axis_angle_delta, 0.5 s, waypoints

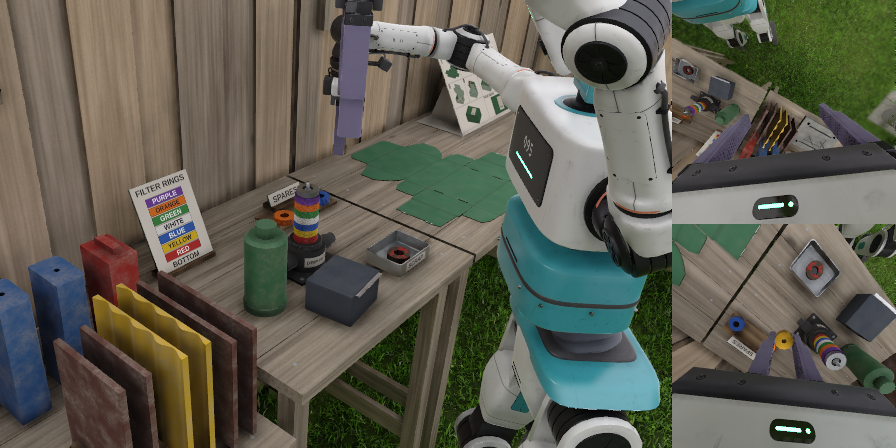R 435 -423 243, 1 0 -100, 8 100 0, 31. L 448 240 573, 0 0 -100, 0 100 0, 128. Base. Camera 477 962 822, -3 -87 -49, -100 0 6

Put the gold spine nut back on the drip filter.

right position: 5.3 10.3 1.9; rotation: -0.01 0.02 1.00 21.7; gripper: 0.0
left position: 0.0 0.0 0.0
